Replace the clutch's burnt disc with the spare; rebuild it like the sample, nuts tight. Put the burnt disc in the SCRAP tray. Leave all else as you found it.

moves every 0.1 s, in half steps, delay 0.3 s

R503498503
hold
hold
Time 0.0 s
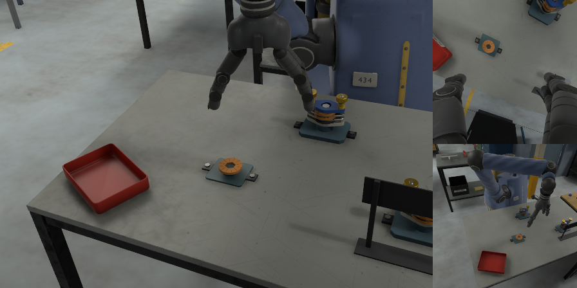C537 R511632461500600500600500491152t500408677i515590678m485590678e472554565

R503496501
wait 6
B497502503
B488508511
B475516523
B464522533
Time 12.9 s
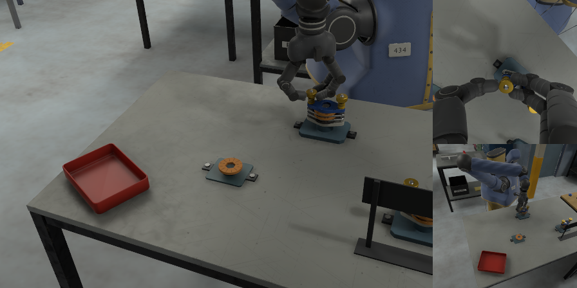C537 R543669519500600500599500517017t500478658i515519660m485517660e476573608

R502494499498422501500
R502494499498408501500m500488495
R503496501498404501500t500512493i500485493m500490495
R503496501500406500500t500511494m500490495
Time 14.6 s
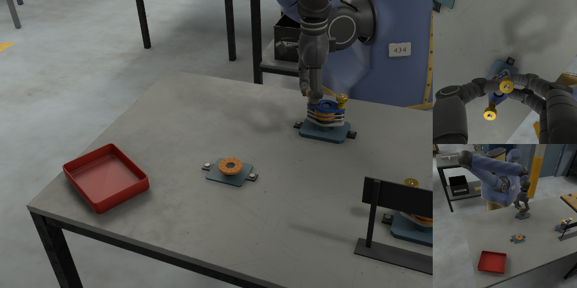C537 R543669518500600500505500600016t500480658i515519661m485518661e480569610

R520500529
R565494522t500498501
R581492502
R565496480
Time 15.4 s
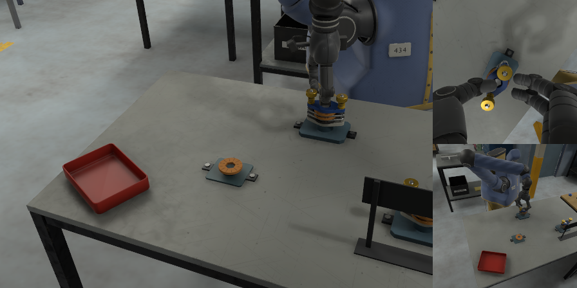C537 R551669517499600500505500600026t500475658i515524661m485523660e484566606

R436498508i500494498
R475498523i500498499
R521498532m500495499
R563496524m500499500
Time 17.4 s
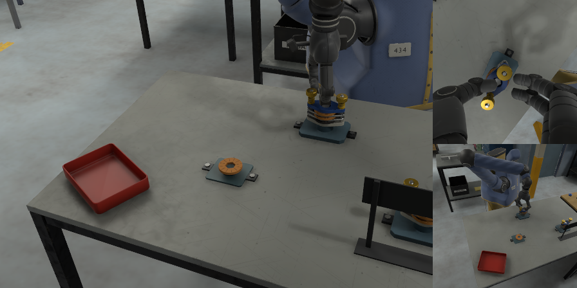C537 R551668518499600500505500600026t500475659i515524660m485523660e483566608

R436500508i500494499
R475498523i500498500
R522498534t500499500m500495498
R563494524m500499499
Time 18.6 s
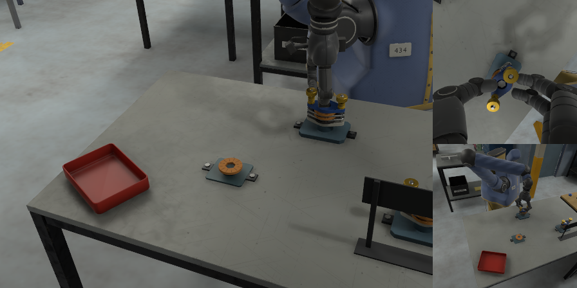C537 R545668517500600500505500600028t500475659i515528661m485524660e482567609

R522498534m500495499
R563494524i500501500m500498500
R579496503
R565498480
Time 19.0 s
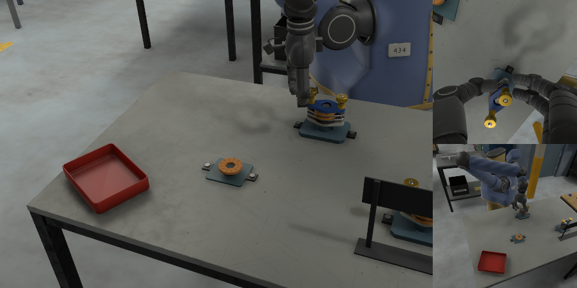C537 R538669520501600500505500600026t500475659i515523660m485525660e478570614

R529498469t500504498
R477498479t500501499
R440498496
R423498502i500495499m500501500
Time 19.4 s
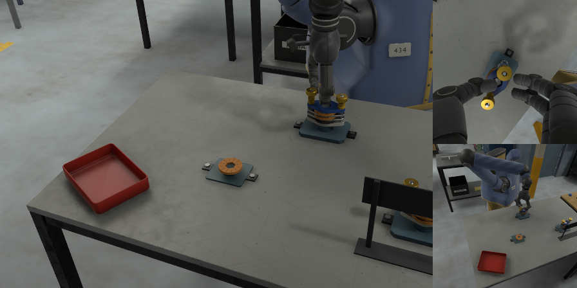C537 R551668518499600500505500600026t500475659i515524660m485523660e484565607

R436498508i500495499
R477498524i500498500m500495499
R524498533
R563494524
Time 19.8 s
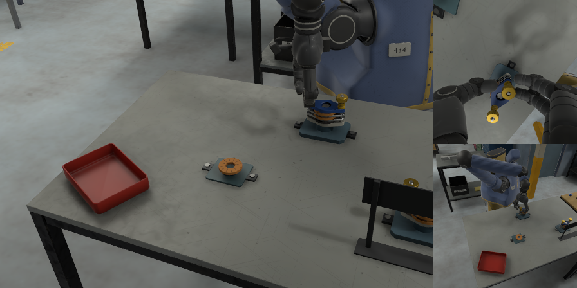C537 R537668518501600500505500600028t500475658i515524660m485527661e479570613

R579496503
R563498479
R529498469
R483498479
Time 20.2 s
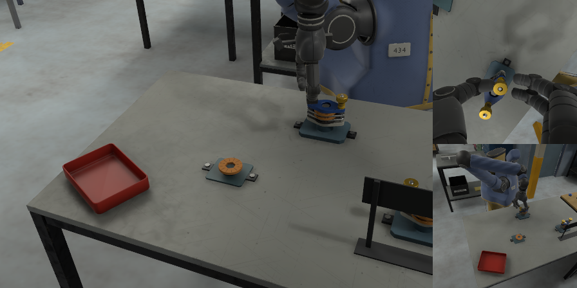C537 R547668521500600500505500600029t500472659i515523660m485523660e481567611

R458498497
R461496509
R480496510
R496496506i500497499
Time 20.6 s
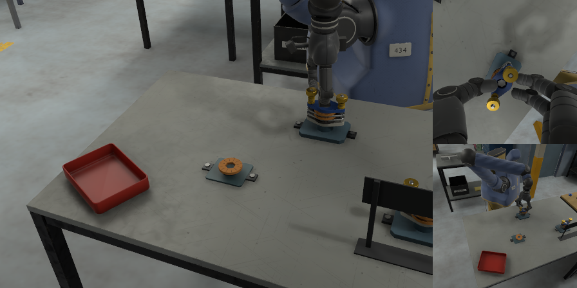C537 R546668517500600500505500600028t500475658i515528661m485523660e482567609

Ri500499500
hold
Ri500501500
hold
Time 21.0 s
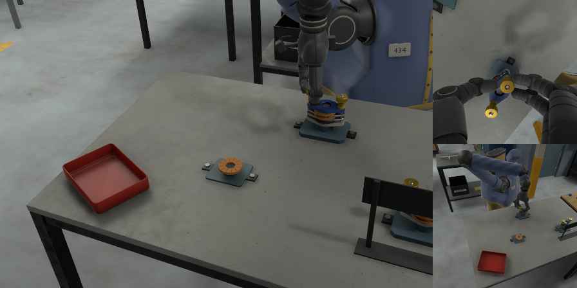C537 R544668518500600500504500600025t500475658i515523660m485523660e481568611

Rt500501501i500498500m500498500
Rt500505501i500495500m500495500
Rt500505500i500495500m500495500
Rt500504500i500495500m500495500
Rt500503500i500500499m500500499
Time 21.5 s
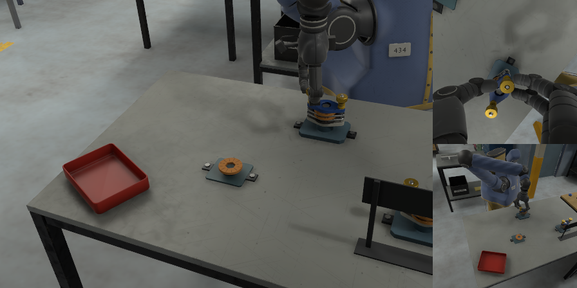C537 R544668518500600500505500600022t500477659i515522660m485521660e481568611

Rt500499499i500499499m500499499
Rt500501498i500497498m500497498
Rt500503497i500495498m500495498
Ri500495498m500495498
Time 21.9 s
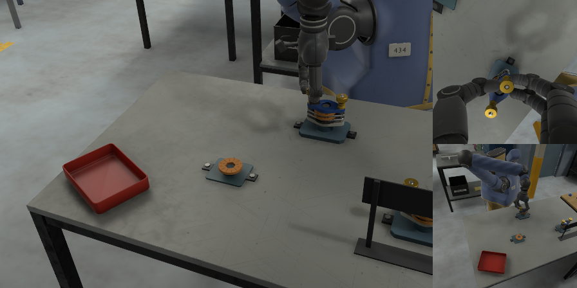C537 R544668518500600500505500600017t500480659i515520660m485520660e481568611

R503494501500490500500t500504498i500495498m500495498
R503488501500476500500
R503482501498472501500
R503478501498476501500
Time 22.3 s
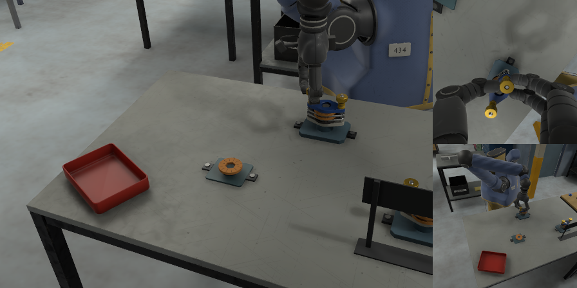C537 R544668518500600500502500600016t500480658i515519660m485518660e481567611

R498468490500490500500
R491458471500508500500
R481466441500522500500
R472482412500526500500
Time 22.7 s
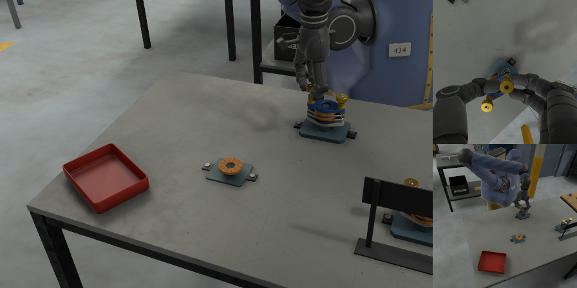C537 R544665518500600500486500599015t500481658i515519660m485518660e483566612

R464496394501526502500
R463502390501528502500
R471532410498528501500
R482572445498528501500
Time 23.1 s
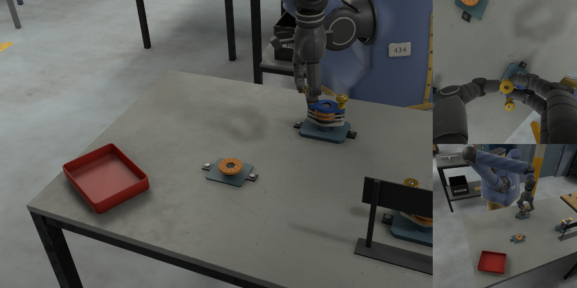C537 R539659503501600500501500600015t500481658i515519660m485518660e488562606

R490600476496528501500
R498608494496528501500
R503598503498526501500
R504584505498526501500
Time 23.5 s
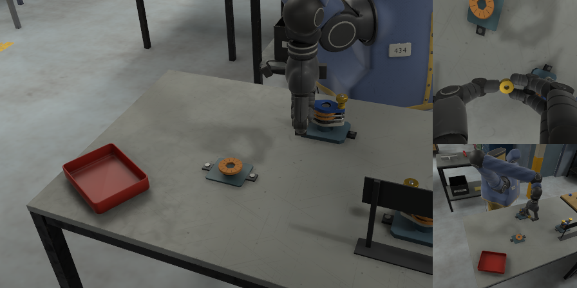C537 R533673486500600501524499597015t500480658i515519660m485518660e488566587

R503556503497520499500
R502536506499512498500
R501516504
hold
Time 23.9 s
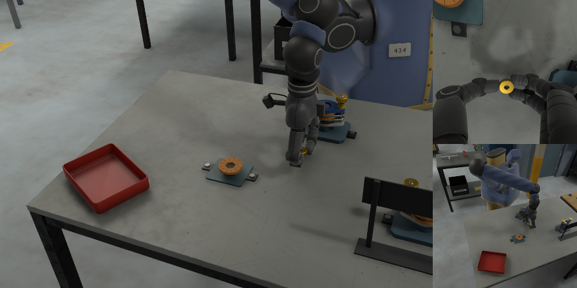C537 R533691486500600500541500591015t500480658i515519660m485518660e481575580

R503504501
hold
hold
R503502501t500501500i500498500m500498500
R503498501t500499500i500501500m500501500
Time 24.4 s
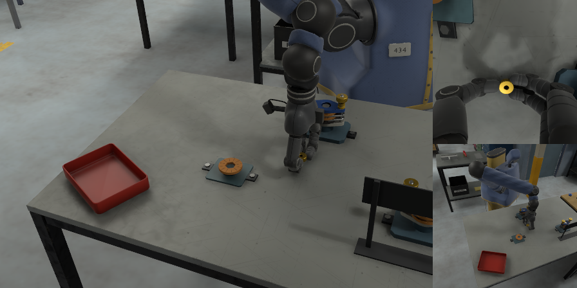C537 R533693486500600500543500590015t500480657i515518659m485518659e480577580

R503496501t500498500i500502500m500502500
R501494502t500497500i500503500m500503500
R501478504t500496500i500504500m500504500
R501454504t500495500i500506500m500506500
R503424501t500496501i500504501m500505501
R501402502i500503501
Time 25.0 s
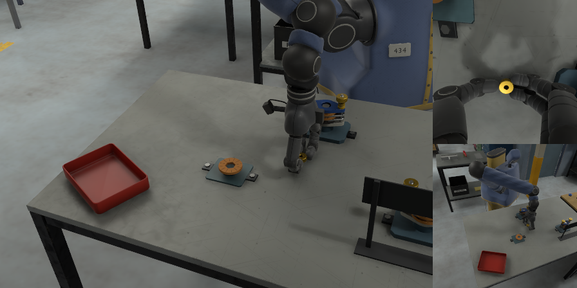C537 R533691486501600500543500590022t500477657i515521659m485521659e480576581

R507388506501500502500m500502501
R514384514
R540412536
R570454563
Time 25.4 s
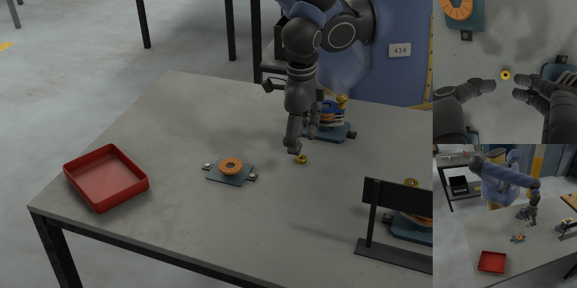C537 R533675486501600500543500590030t500473658i515525660m485525660e484571585

R587484579500500500500
R592496584
R584508576
R567522561
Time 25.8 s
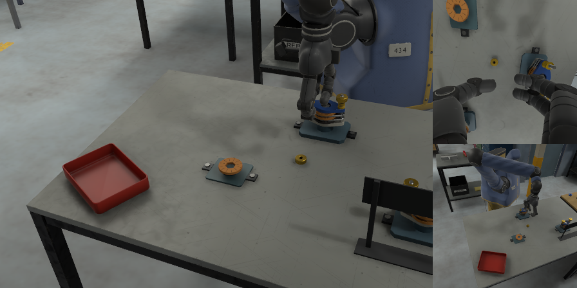C537 R546660497500600499543501590031t500473658i515526660m485526660e490562596

R544536541
R520544518
R507534506
hold
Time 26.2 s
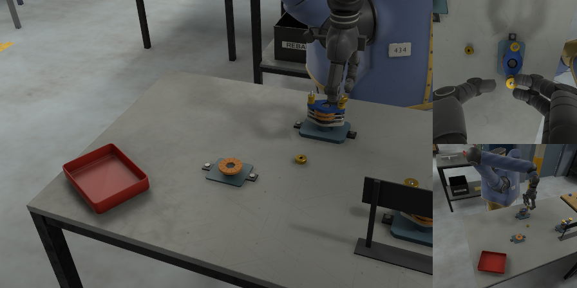C537 R559663509499600499543501590031t500473658i515526660m485526660e490562598

hold
hold
hold
hold
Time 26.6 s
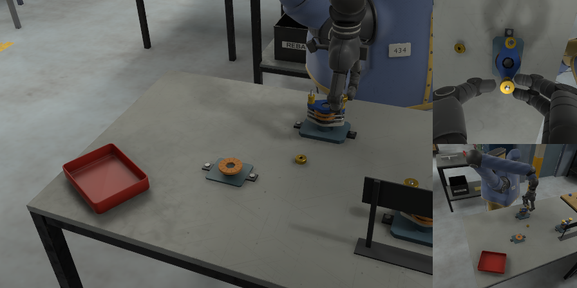C537 R560669510500600500543500590031t500473658i515526660m485526660e488564595

R471500509t500501500m500499500
R449500518t500504499i500498499m500497499
R474498527t500502501i500498501m500499500
R521496526t500503499i500498499m500495498
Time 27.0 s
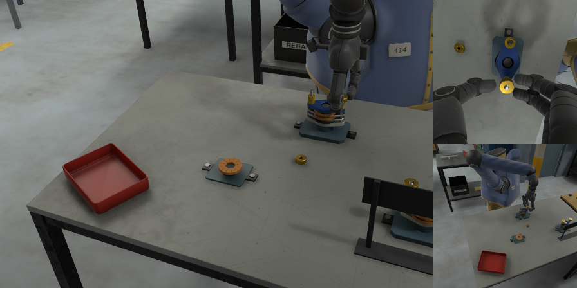C537 R560669510500600500543500590031t500473658i515526660m485526660e487564595

R563496501t500506498i500495499m500494498
R577496476t500508496i500494497m500493497e537480442
R558498457t500503499i500500501m500500501e522500431
R523498461t500502500i500503502m500504502e498520441
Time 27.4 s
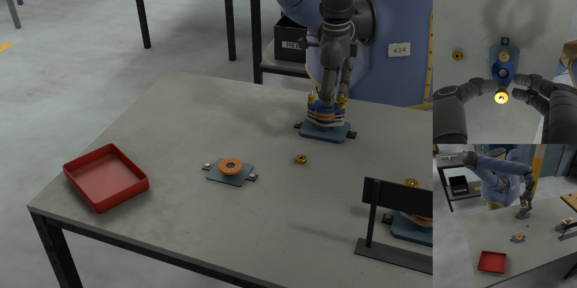C537 R558669515500600500543500590025t500476658i515524659m485524659e484567600

R477496485m500504502e469532482
R446498515t500498501e455530527
R431500532i500496499e458522557
R438500533i500494498e465520557
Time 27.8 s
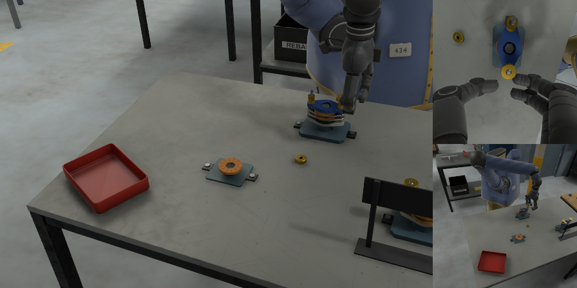C537 R565669507500600501543500590027t500476658i515528661m485523660e488566588

R477498533e478514532
R523500525i500499500m500494499e490510496
R562498504m500498499e518492463
R575496477e539478446
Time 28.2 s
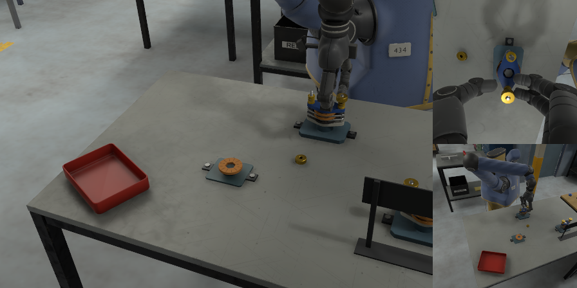C537 R554669513501600500543500590027t500475658i515524660m485525661e481570598

R557496458e540480448
R522498459t500504499m500501500e522492463
R477496485e486512501
R446496515e457528532
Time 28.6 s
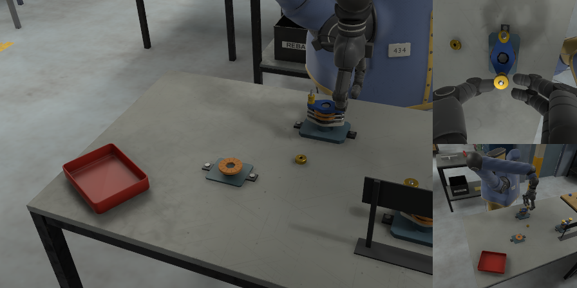C537 R566669509499600500543500590027t500474659i515523660m485523660e488566588

R429498532
R436500534i500493497
R477498533i500498499m500495499
R524498527m500494499
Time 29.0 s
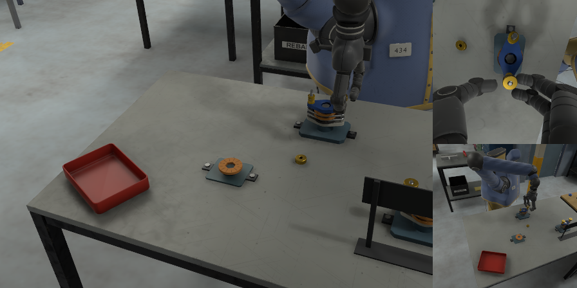C537 R560669509500600500543500590028t500475659i515527661m485524660e485568590

R564496503m500498500
R575496477
R555498459t500503499
R522498459t500504499
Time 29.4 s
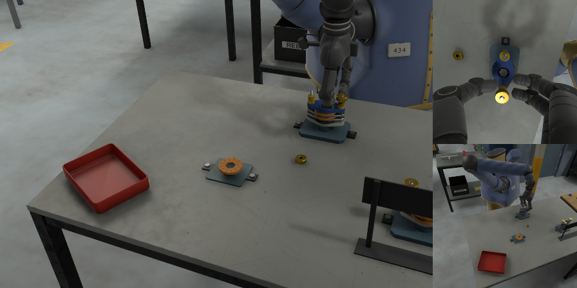C537 R558669514500600500543500590026t500475659i515523660m485523660e480571596

R477496485
R446496515
R430498534
R436500534i500493498
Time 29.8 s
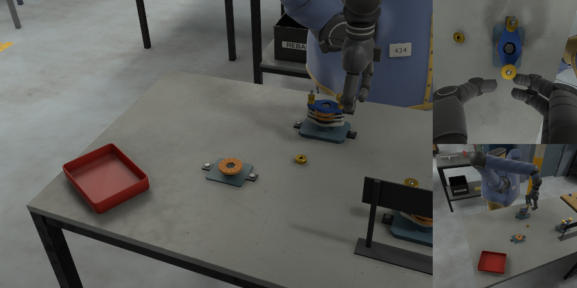C537 R566669506499600501543500590027t500475659i515525660m485523660e489565587

R477500533i500498499
R523500525m500495498
R564496503m500498499
R575496477e541476447
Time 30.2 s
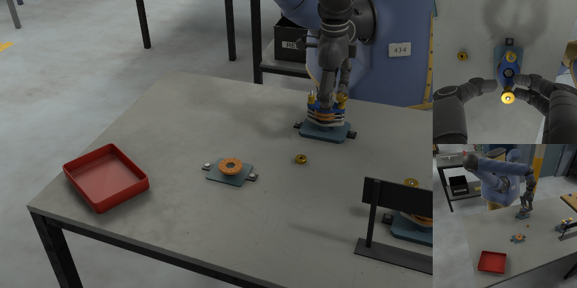C537 R554669513501600500543500590026t500475659i515523660m485525661e480571597

R555496461t500503499
R522498459
R477496485
R446496515i500500501
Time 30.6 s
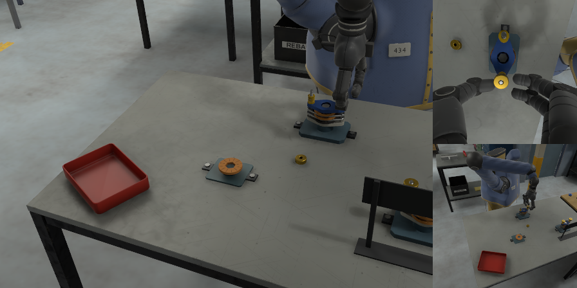C537 R566669509499600500543500590027t500474659i515523660m485523660e488566589

R429498532
R436500534i500493498
R477500533i500498499
R524500527m500494499
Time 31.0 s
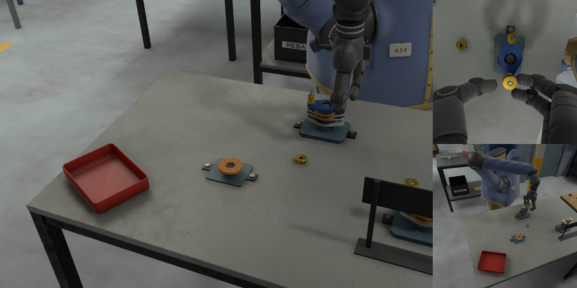C537 R558668510500600500543500590029t500475659i515525661m485528661e483569594

R564496503m500498500
R575496477
R557496458m500501500
R522498459
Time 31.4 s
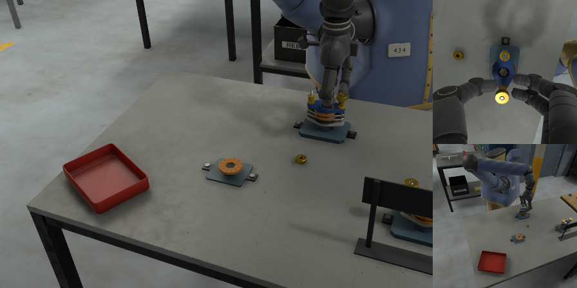C537 R558669514500600500543500590026t500475659i515523660m485523660e481570597

R477498485
R444498516
R430496534e443538546
R436498534i500493498
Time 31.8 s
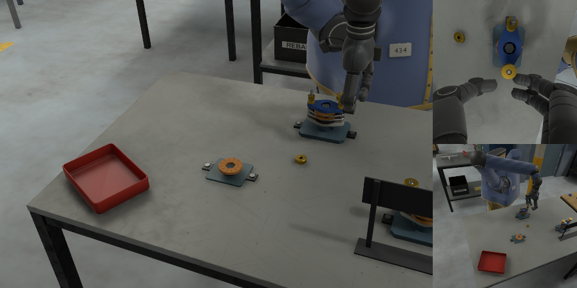C537 R565668507500600501543500590028t500475659i515528661m485524660e489565589

R478500532i500498499m500496499
R524500527m500494499
R562496504m500498499
R573494478i500500501m500499500
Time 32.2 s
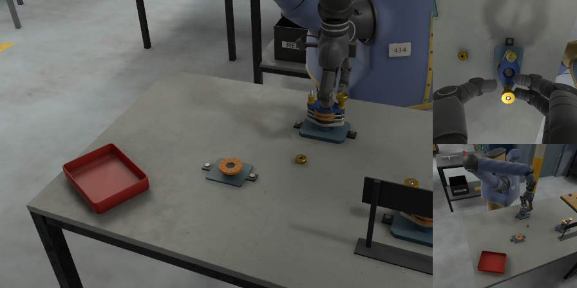C537 R554668513501600500543500590027t500475658i515523660m485526660e480571597

R555496459
R522498459
R482498481
R458496513
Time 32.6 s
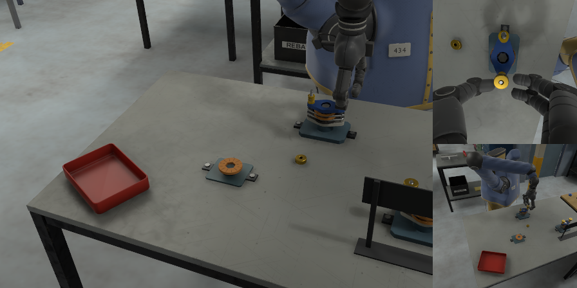C537 R566668509499600500543500590027t500474659i515524660m485523660e489565590

R463496526i500497499
R482496520i500494497
Ri500496498
Ri500499500
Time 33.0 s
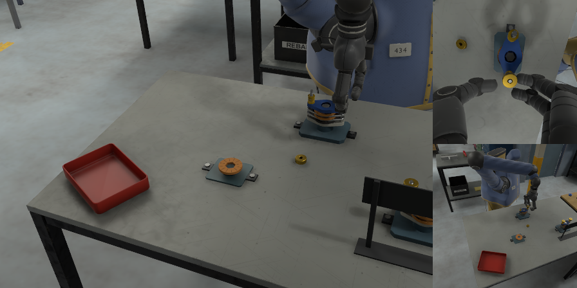C537 R561668509500600500543500590027t500475659i515526661m485523660e485567592

hold
hold
hold
R501498504
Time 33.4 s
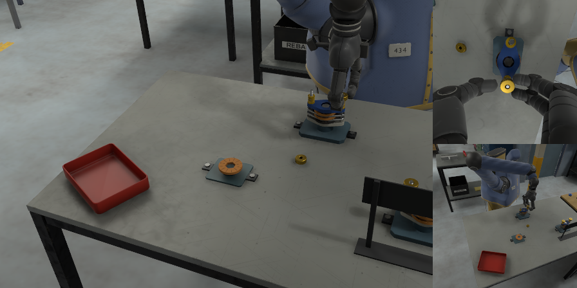C537 R560668510500600500543500590026t500475659i515523660m485523660e485567593

hold
R502498506
hold
hold
hold
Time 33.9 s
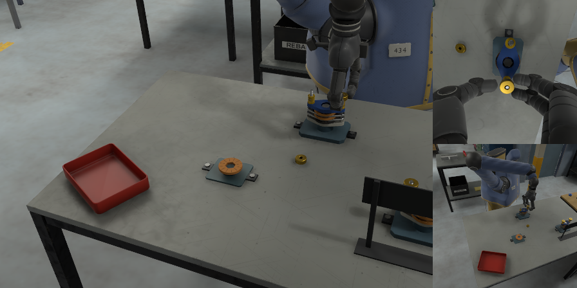C537 R560668510500600500543500590026t500475659i515524660m485523660e485567593

Rt500505500i500495500m500495500
hold
Ri500495500m500495500
Rt500498500i500495500m500499500
Rt500500499i500499499m500499499
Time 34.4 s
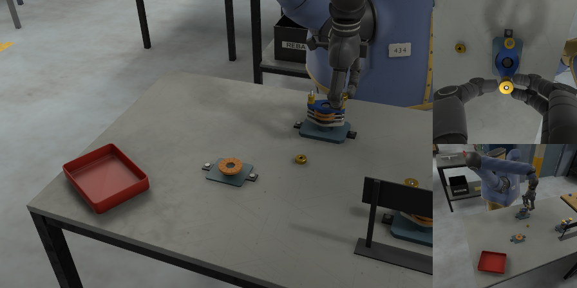C537 R560668510500600500543500590021t500478659i515521660m485521660e485567593

Rt500503498i500499498m500497498
Rt500503498i500499498
Rt500502499m500498499
R503494501500492500500m500498499
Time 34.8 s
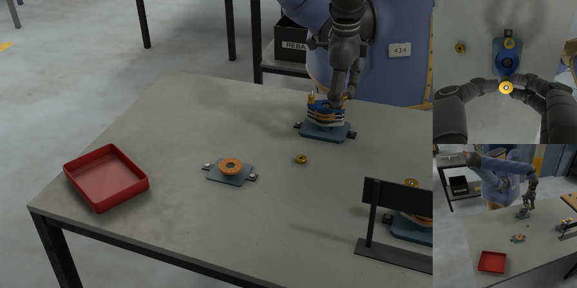C537 R560668511500600500543500590018t500478658i515518660m485519660e485567593

R503490501500478500500
R503484501500472500500t500503499i500497499m500497499
R503478503500476500500m500496499
R498470494498486501500
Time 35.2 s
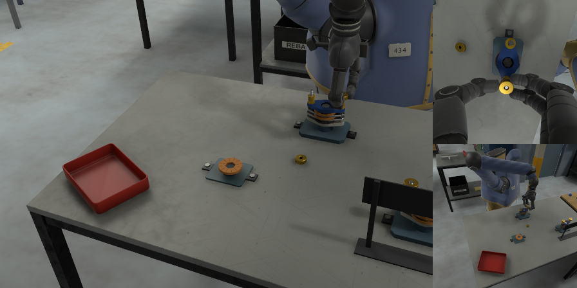C537 R560667510500600500536500593017t500479658i515518659m485519660e485567594

R486460480498498501500
R469462454500504500500i500498500m500497499
R453478426500508500500
R440494408501510502500i500497499
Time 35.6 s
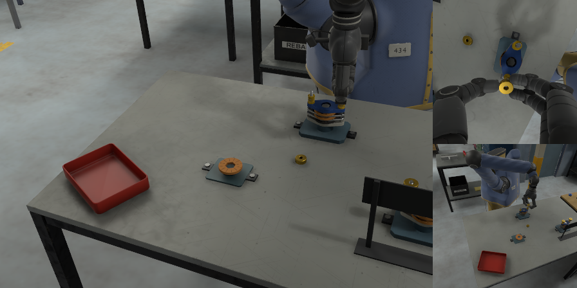C537 R559662508500600500526500597016t500479658i515518659m485518660e488564596

R436502403501510502500t500504498m500496498e515504447
R446524418498510501500
R463564444498510501500
R480594471497510503500t500505498i500496498m500495498
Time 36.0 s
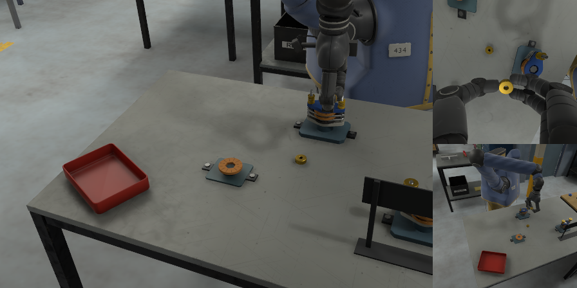C537 R547659490501600501532499595016t500479658i515518660m485518660e492563588

R493610492497510503500
R501604502498508501500
R504588505497508499500
R503564503497506499500
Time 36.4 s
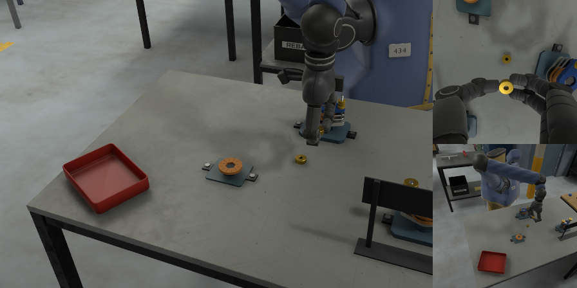C537 R541674482500600501538499593015t500480658i515517660m485518660e489568580

R503538503498504501500
R503520503
R503508503500502500500t500503500i500498500m500496499
R501504502t500503499i500498500
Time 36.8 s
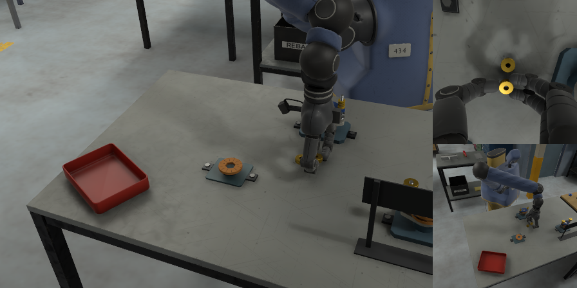C537 R541691482500600500542500591015t500480658i515517660m485518660e483577573

Rt500504499m500496499
Ri500497500
R501502502t500502500i500498500m500498500
R501498502t500499500i500499500m500499500
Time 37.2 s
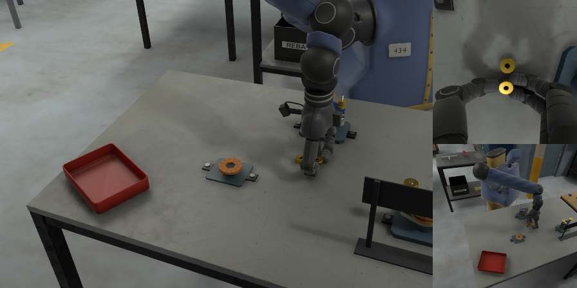C537 R542693482500600500543500590015t500480658i515517659m485518659e483578572

R501496502t500498500i500502500m500501500
Rt500497500i500503500m500503500
R501482504t500497500i500504500m500504500
R501458504t500497500i500504500m500504500
R501430502i500504500m500503500
R503408501
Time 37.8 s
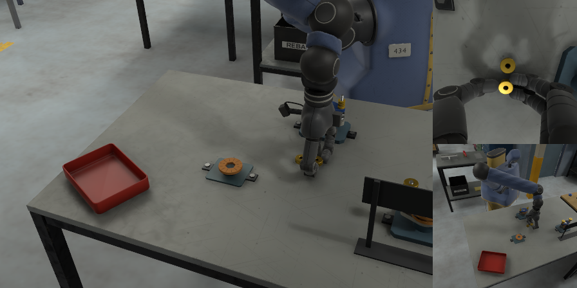C537 R541692482500600500543500590020t500477658i515519659m485520660e483577573

R504390505e525462531
R508382514t500500501
R522404539m500501500
R544446573
